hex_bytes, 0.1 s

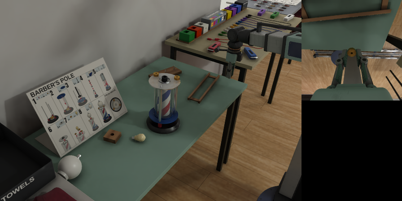R 434 772 1396, 1 100 1, 54 -1 84, 25. Base. Camera 893, 0 56 83, 100 0 0

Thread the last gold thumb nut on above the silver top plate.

86E71B77F80E806718DED800800800
